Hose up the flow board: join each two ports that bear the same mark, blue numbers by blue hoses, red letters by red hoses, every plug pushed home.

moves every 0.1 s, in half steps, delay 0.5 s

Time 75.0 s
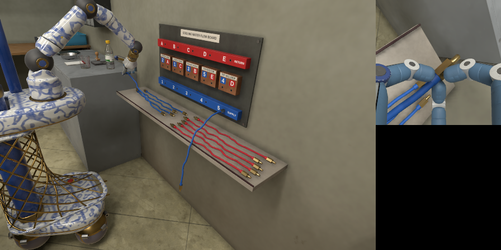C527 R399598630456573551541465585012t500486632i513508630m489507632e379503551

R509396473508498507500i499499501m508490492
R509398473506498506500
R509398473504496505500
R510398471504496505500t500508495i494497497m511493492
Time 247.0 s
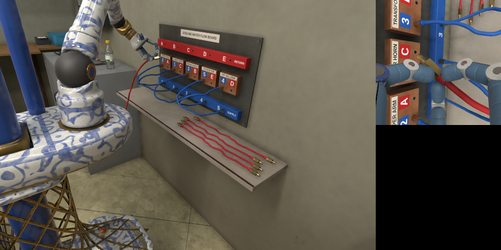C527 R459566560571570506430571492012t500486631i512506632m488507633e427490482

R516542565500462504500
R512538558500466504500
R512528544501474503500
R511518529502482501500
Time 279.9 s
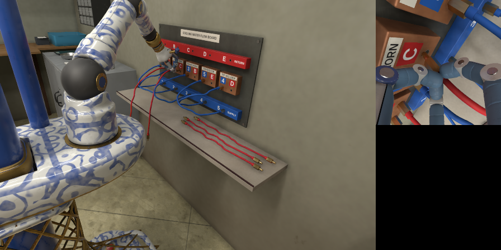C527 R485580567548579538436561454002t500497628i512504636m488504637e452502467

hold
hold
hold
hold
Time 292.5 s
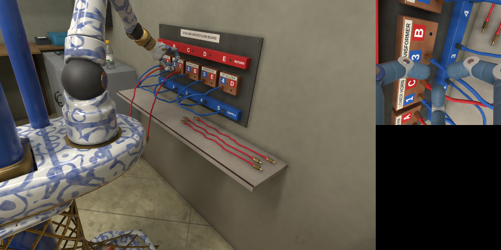C527 R490566530567565537434574489024t500480633i518510633m482510633e438476442

R564498417501520510500
R564498417502520508500
R564500417502520508500
R564500417504520509500
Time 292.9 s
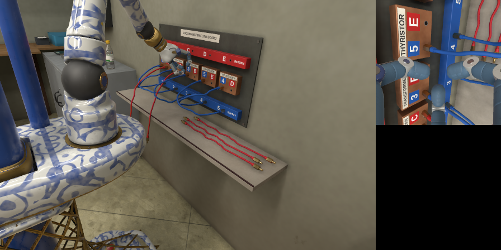C527 R504566511567569528428570501024t500480633i517510632m482510633e442471434

R564498417504520509500
R565498415502520508500
R564500417502520508500
R565502420501522510500
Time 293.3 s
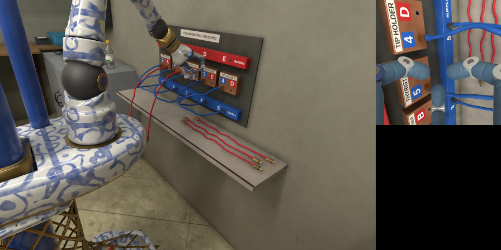C527 R519566493566573519425564514024t500480633i517510632m482510633e446469426

R565506420501522510500
R563516423501522510500
R560526428499522509500
R558542436497522510500
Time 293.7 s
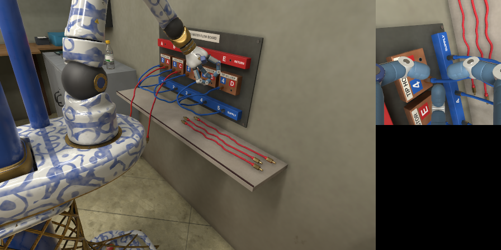C527 R533566474563577512424559527024t500480633i517510632m482510633e450467420

R554552446497522510500
R549562455497522510500
R543568462495522509500
R537574473495520509500
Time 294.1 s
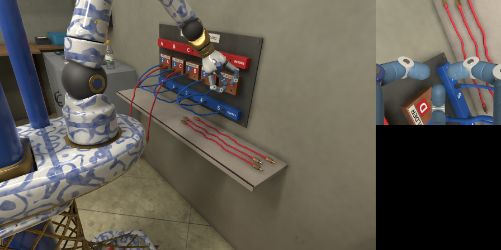C527 R545569459558581503424553539024t500480633i517510632m482510633e455468419

R532578481495518509500
R528580484493516508500
R526580487493516508500
R525580489493516508500e551564539
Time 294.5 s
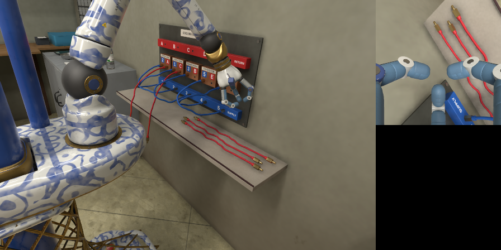C527 R557582447551585492428548550024t500480633i517510632m482510633e467473425

R525580489493516508500e550568534
R525578489493516508500e550572525
R522574490493514508500
R518558492496510507500
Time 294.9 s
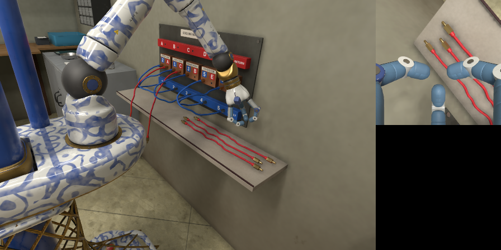C527 R563599443543588481432546557024t500480633i517510632m482510633e480485433

R513540494498508503500
R506520497
hold
hold
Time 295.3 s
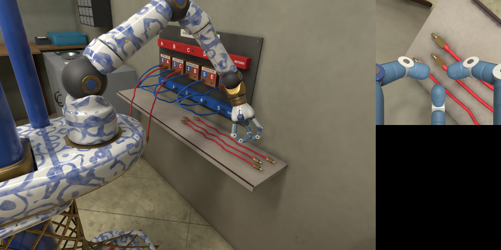C527 R569619440533589470437545564024t500480633i517510632m482510633e495504441

R500498500500500500500
hold
hold
R506510490502502501500
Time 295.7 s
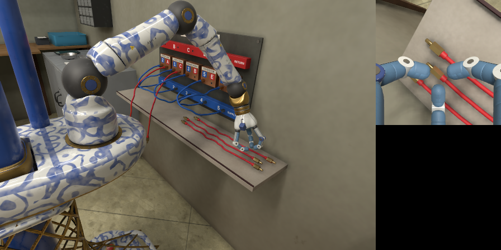C527 R571625439531590468439544565024t500480633i517510632m482510633e498509441

R517522480503504502500
R524530470506506506500
R527536465508506507500
R527540465506506506500
R525538468506506506500
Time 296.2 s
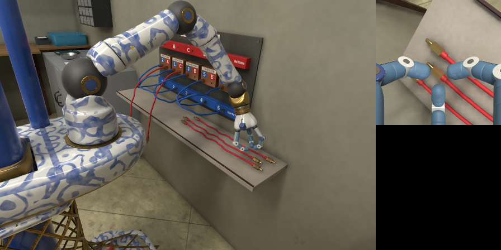C527 R571625439530590468439544566024t500480633i517510632m482510633e499510441

R517534480
R506528490
R495516493499502497500
R485506489498504496500
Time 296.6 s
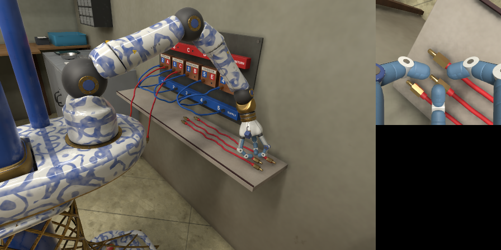C527 R575631433526592470440539570024t500480633i517510632m482510633e505514435

R480502486497504498500
R480500483497504498500
R481500484497504498500
R480498486497504498500
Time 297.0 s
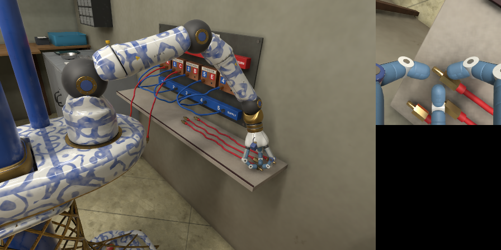C527 R579639428523593472441536572024t500480633i517510632m482510633e510522431

R482500499493506496500
R485502514491506492500
R484502523489506491500
R488502525489506491500
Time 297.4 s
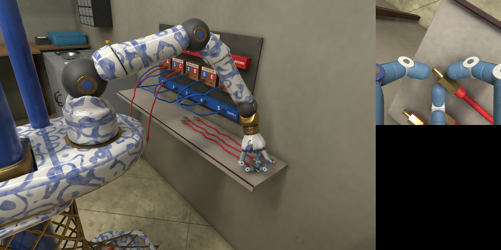C527 R575640425524592469444539573024t500480633i517510632m482510633e508519434

R491506520491504495500
R495510513493502496500
R497506505
hold
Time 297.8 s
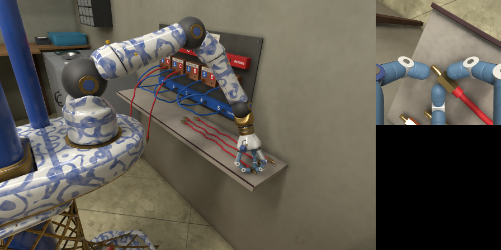C527 R571640426526589463449545573024t500480633i517510632m482510633e503520442

R500502500
hold
R500502500500502500500i498499500m503499500
R500504500500510500500i496498500m505498500
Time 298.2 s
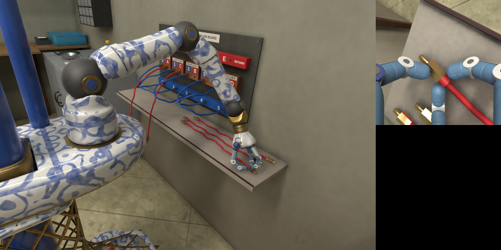C527 R569641429529586457453552572024t500480633i517510632m483510633e500524448

R499506502502518501500m505497500
R499508502502514501500i496498500m504497500
R500510500t500501500i496498500m505497500
Rt500500501i498499500m500500499
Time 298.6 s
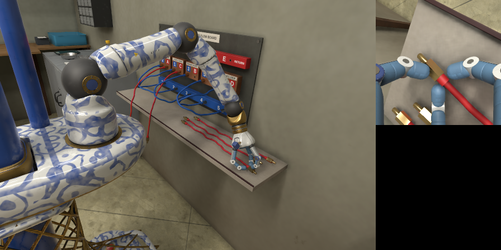C527 R569641429529586457453552572024t500480633i517510632m483510633e500524448

R500510500t500503499i498499498m503499497
Rt500504498i496499497m504498496
Rt500504499
Rm504498498
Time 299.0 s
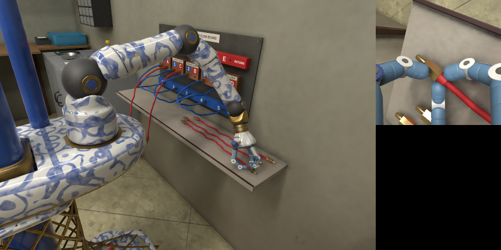C527 R569642429525586455460552576018t500479632i513507633m488507633e501526447

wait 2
R498506499
R498500499
R498486499
R499468497498500499500
R499440497495498497500i495499498m505498497
R498418496490494494500t500501500i495498497m506498497
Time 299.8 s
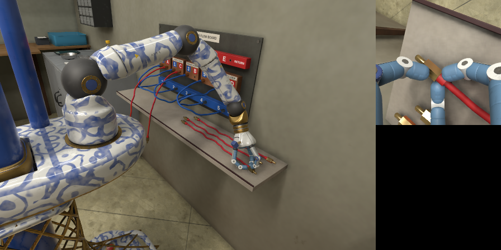C527 R569642429525586455460552576016t500479631i513506631m488506632e502526447

R497404494486494492500t500502499i494498496m506498496
R497398494486494492500i493498495m507497495e453442514
R497394494486492492500t500503499i492497495m508497495
R497394494484494491500m509497494
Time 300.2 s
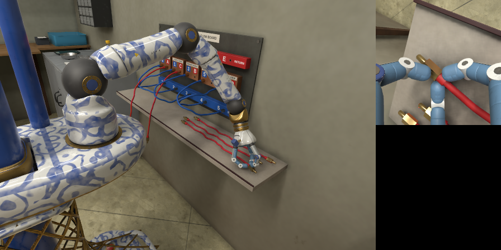C527 R569637429525585454460553575015t500482631i513506632m488506632e499520447

R497394494484494491500t500503499i491497494m510496493
R495394493486494492500i490497493
R493396492487496495500
R494396494490498494500
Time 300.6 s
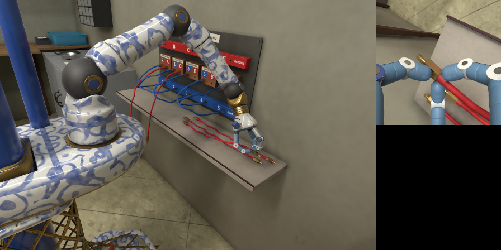C527 R569615428533579448459562567014t500482631i513506632m488506632e489507450

R493396496490498494500m511496493
R490396497490498494500t500501500i489497493
R490396497491500495500
R488396497493502496500m511497492
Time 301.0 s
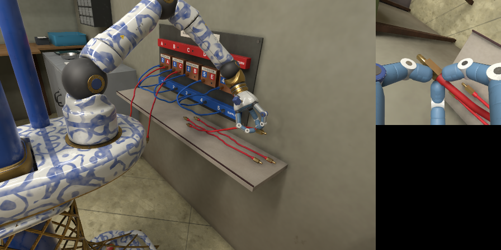C527 R568591426541571443460571559013t500484630i513506632m488506632e479495448

R488394497493502496500e465468477
R487394499495502497500
R485396498494504499500t500501501
R485396498495504497500i489497492
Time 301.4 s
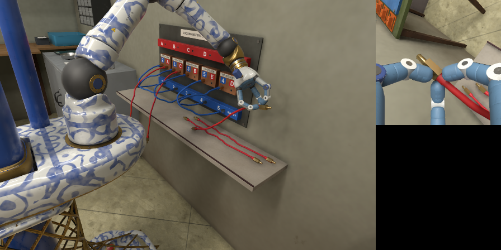C527 R567568425545565439462576552013t500484630i513506632m488506632e470484442

R474400501497502498500m512497492
R459408504i488497492
R434432506498496499500t500500501
R413456510500490500500m512497491
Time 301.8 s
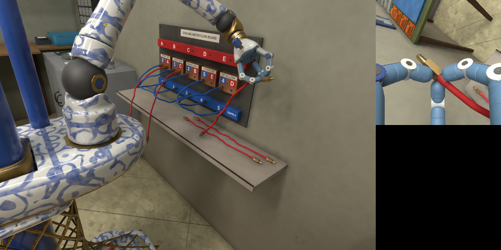C527 R564547425546561436465579550013t500484630i513506632m489506632e464479438

R400484513501488503500
R398506517502486504500i488497491
R401522531503484506500
R408530544503480506500
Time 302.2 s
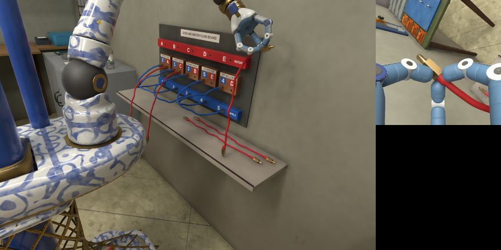C527 R558525425546559434466581549013t500484630i513507632m489506633e458473430

R424538563502478504500
R438544575502478504500
R449548584501478505500t500499502m513497490
R456546588503476506500
